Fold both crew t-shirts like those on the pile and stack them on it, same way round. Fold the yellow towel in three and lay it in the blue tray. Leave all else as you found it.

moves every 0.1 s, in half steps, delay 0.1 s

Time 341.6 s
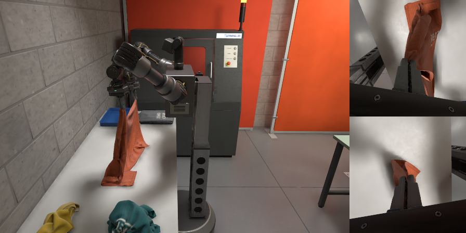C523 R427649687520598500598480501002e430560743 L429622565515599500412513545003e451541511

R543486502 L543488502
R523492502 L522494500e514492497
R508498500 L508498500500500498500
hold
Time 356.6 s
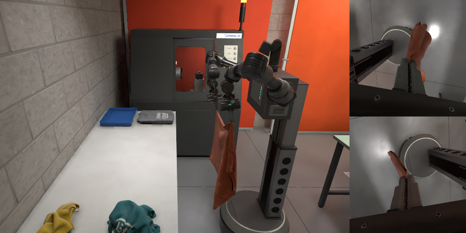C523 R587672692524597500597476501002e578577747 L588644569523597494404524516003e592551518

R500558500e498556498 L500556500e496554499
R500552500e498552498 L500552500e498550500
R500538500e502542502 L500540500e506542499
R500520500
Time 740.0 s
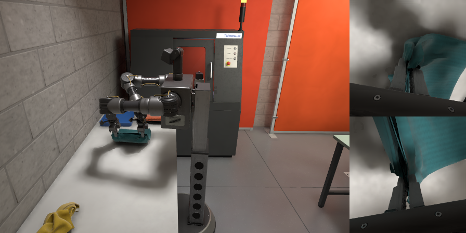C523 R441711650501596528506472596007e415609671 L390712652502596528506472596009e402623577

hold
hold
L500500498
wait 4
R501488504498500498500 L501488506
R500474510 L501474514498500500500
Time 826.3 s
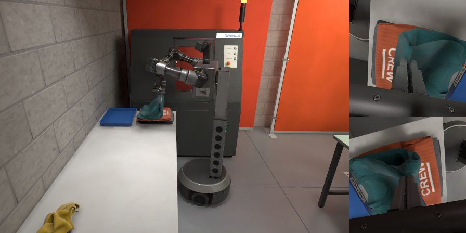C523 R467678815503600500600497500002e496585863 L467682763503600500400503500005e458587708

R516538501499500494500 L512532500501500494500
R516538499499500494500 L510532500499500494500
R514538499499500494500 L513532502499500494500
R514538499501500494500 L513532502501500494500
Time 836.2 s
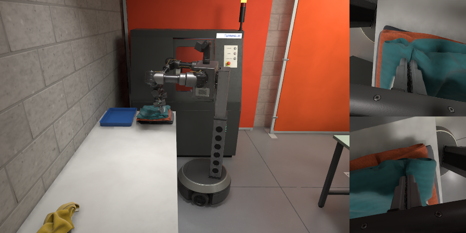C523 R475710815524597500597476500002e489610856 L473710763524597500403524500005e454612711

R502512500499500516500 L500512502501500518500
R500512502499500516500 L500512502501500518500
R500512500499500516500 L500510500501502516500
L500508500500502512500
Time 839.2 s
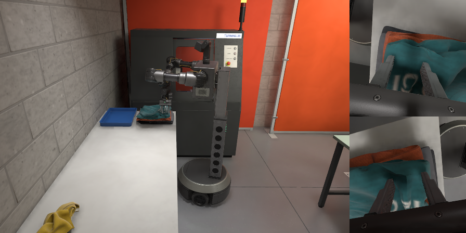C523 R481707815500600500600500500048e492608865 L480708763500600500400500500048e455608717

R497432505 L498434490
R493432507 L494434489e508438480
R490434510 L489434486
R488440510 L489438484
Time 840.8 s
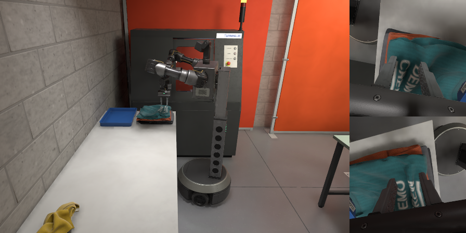C523 R479687818500600501600500500040e497590869 L478687759500600500400500500040e457589708

R528552489 L528552517
R526556489 L529556515
R526560487e486542492 L527560515
R522558488498500500500e488542490 L525560514
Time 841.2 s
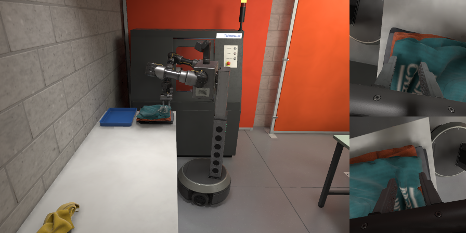C523 R484697816500600500600500500040e495597868 L483697762500600500400500500040e456597715

R520556488e490542488 L521558512
R517554491 L518554511
R513546493 L514544508500500502500
R507532495 L509532506e502520520
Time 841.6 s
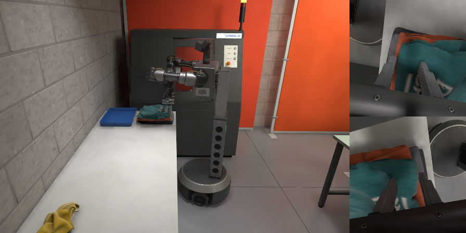C523 R488707813500600500600500500040e492605866 L487708764500600500400500500040e455607721

R504518497 L505518503e503512514
hold
R502502500
hold
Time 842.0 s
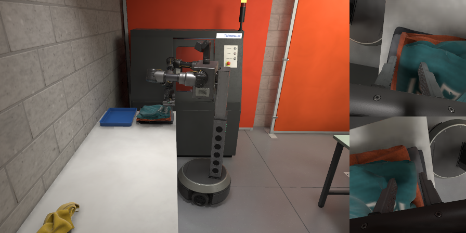C523 R488711813500600500600500500040e492609865 L488711765499600500400499500040e456610724

L500500500
R500504500 L500504500
R502510500 L502512500
R502518500 L502518500
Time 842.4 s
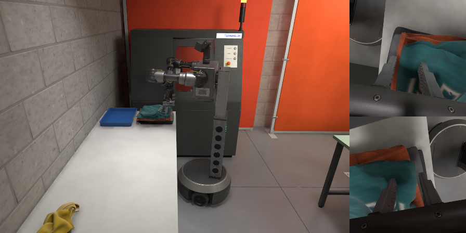C523 R489711813500600500600500500040e492610865 L488711765500600500400500500040e456611724

R502522500 L502522500
R502522500 L500522500500500498500
R504522501 L502522500
R502516502 L502516500
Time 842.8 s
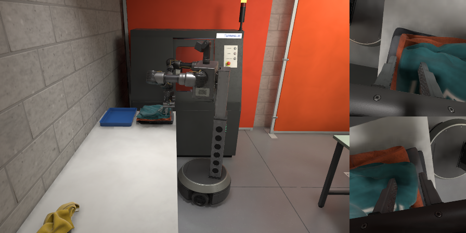C523 R489716813500600500600500500040e492614865 L488716765500600500400500500040e456615724

R502510502
R500504500502500500500
L500500500
R500500500
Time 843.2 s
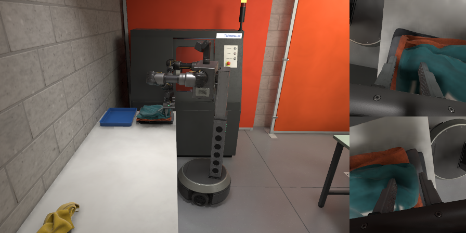C523 R489717813500600500600500500040e491615864 L488717765500600500400500500040e456616724

hold
R502500500500500500460 L500500500500500500460
R498500500 L496500501
R494500499 L492500501
R490500500 L490500500
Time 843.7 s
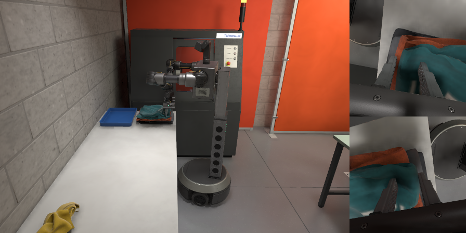C523 R489717813500600500600500500030e491615864 L488717765500600500400500500033e456616724

R490502500 L490500500
hold
hold
hold
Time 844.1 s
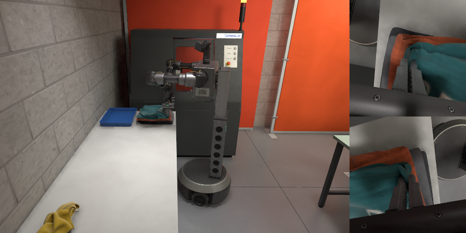C523 R487717813500600500600500500006e491615864 L486717765500600500400500500004e455616723

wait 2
R500492500499500504500 L500492500499500504500
R502482500500500508500 L502484500500502508500
R502476502500500512500 L504478499500502510500
R504478501500500510500 L506478499500500510500
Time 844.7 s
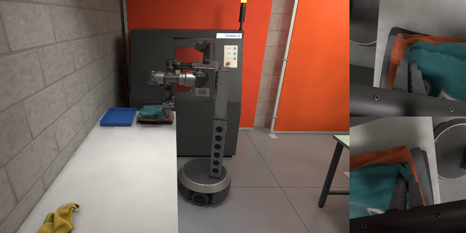C523 R487715813498600500600502500006e492614864 L486715765498600500400498500004e456615724

R502486500499500506500 L502484500
L500494500501500504500
R500498500 L500500500
hold
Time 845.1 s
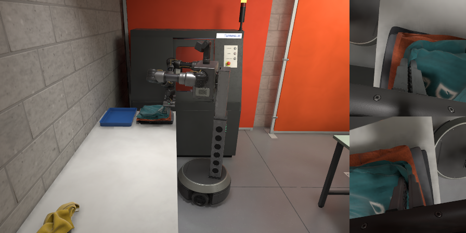C523 R488713813493600500600507500005e492611865 L486712765493600500400493500004e456612727

hold
hold
hold
L502500500
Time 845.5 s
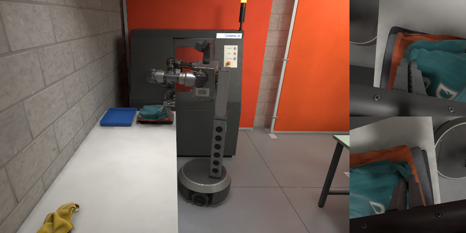C523 R488712813493600500600507500005e492611865 L487713765493600500400493500004e456612727

hold
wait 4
R506498501500500502500 L506498499498500502500
R513498502501500504500 L512496498499500504500
R515498503501500506500 L516494497499500506500
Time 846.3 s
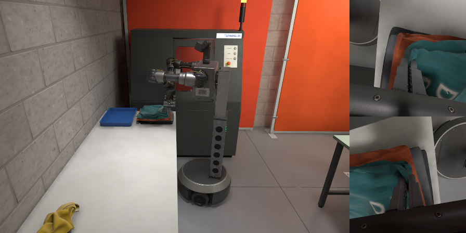C523 R488712813493600500600507500005e492611865 L487712765492600500400492501004e456612727

R517498505499500506500 L516496497
R515500503499500506500 L516500497499500504500
R515504503501500506500 L516504499499500504500
R513508502501500506500 L516506499499500506500
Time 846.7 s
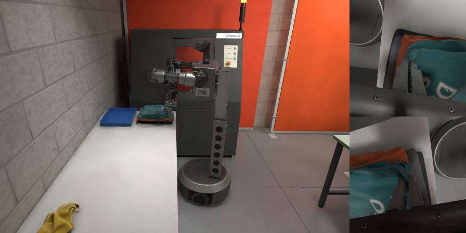C523 R491712814488599500599512500005e492611866 L490712764489599499401489500004e457612731

R513508502 L514508499501500506500
R510506500e497502494 L510506498
R506502499500500502500
hold
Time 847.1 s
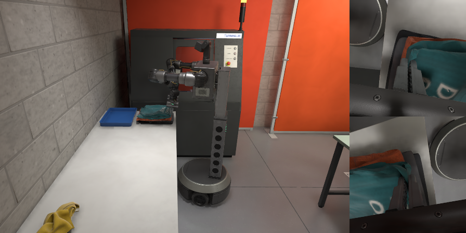C523 R493713814486599500599514499005e492613865 L493713764486599500401486500004e459613736

hold
hold
R494502503 L496502501
R490504502 L492506500e498498498
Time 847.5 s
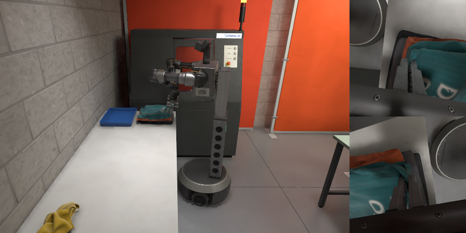C523 R493713814486599500599514500005e491612864 L492713764486599500401486500004e459613736

R486506503 L487508498
R488506500500498498500 L486506501
L490504500
R496502501
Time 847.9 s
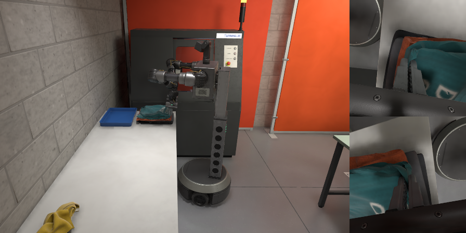C523 R491715814487599500599513500005e492613865 L490715764486599500401486500004e458613735

hold
R500500500
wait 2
R500500500500500502520 L500500500500500500522
hold
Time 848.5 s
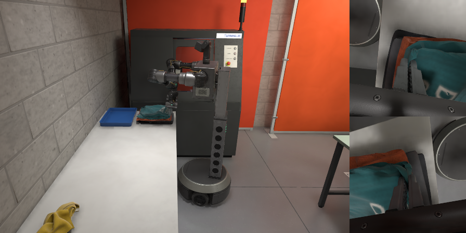C523 R491715814487599500599513500005e492613865 L490715764486599500401486500004e458613734

R500500500
hold
hold
hold
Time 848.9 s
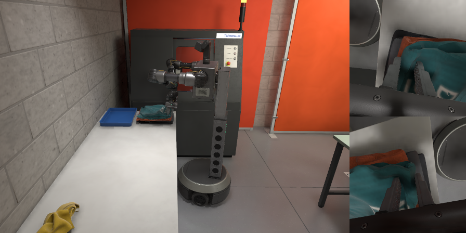C523 R491715814486599500599514500025e492613865 L490715764486599500401486500026e458613734

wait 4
R510498500 L510498500
R520494498500500498500 L520494500
R528484499499500496500 L528484499500500498500
R527472501499502494500 L528472499501500496500
R519458505500502492500 L520458496500500492500
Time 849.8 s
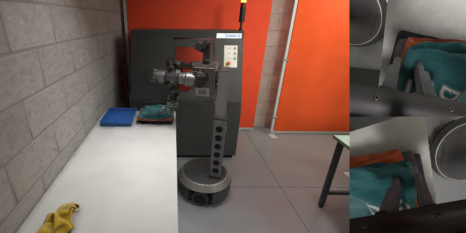C523 R494714814487599500599513500025e492613865 L493714764487599500401487500026e459613737

R511450504500500490500 L511450494500500490500
R501446504500500490500 L500446490500500490500
R497448505500500490500 L495448487500500492500
R489450506500500492500e512448510 L487450486499500492500
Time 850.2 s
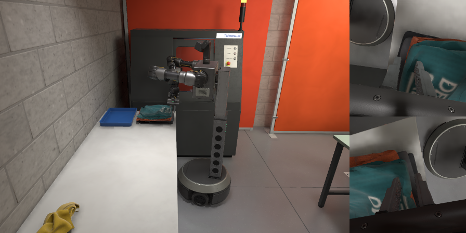C523 R496705815492600500600508500025e493605867 L496705763492600500400492500026e458605733

R483452507501500494500 L483452483499500492500
R477454506499500494500 L476456482499500492500
R472460505499500494500 L472460481501500494500
R472468505499500494500 L472468483501500496500
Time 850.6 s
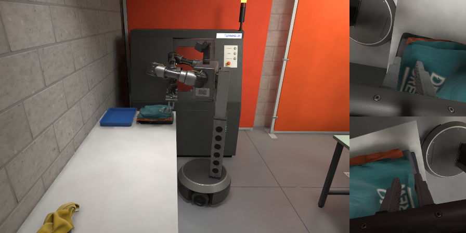C523 R493696816497600500600503500025e495596869 L493696760497600500400497500026e457597723

R476476504 L477476486499500496500
L486486492500500498500
R496494501
hold
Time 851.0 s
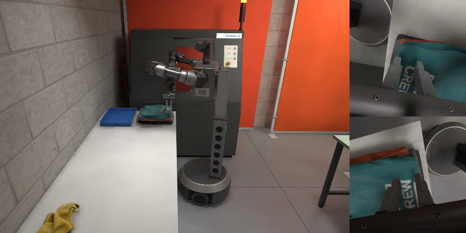C523 R489691817500600499600500499025e497592870 L488691757500600500400500500026e457593714

hold
hold
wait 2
L498502498
hold
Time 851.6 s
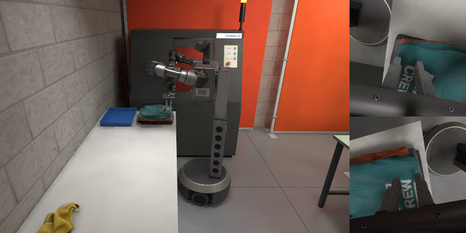C523 R489690817500600499600500500025e497592870 L488690757500600500400500500026e457593714

hold
hold
R491488506502496498500 L490500488504500499540
R480472512502492498500 L479500473508502499540
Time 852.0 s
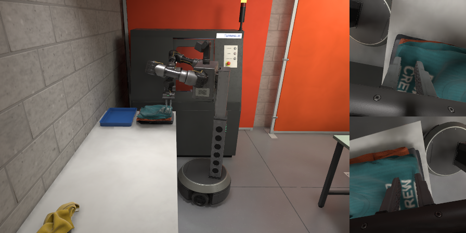C523 R489690817500600499600500500025e497592870 L487691757500600500400500500026e457593713

R466454516500488500500 L463502454514502497540e498512391
R461442518500486500500 L454506441518502497540e508516368
R455434521500484500500 L449508432520502496540e518526344
R455434521502482500500 L451510432522504496540e531536338
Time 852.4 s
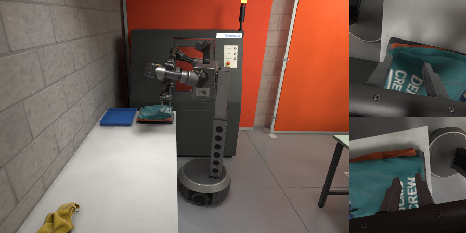C523 R483682820501600500600499508025e499587872 L480691748501600509400501501061e457595696

R459438520502480500500 L451514436526504497540
R464444517500480500500 L456520441530504496500
R468448514500480500500 L461530446534504496500
R470450514500480500500 L462540448538504495500
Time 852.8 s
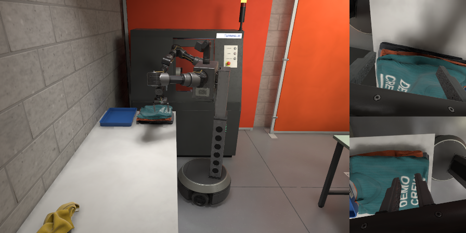C523 R475670824501600500598499521025e503578873 L471694736505596526400504505109e464603665

R474456511500480500500 L464554452542504496500
R474458511500480500500 L467566453542504496500
R478464510500480500500 L472574458540504497500
R481468508500482502500e510474488 L477574466536504497500
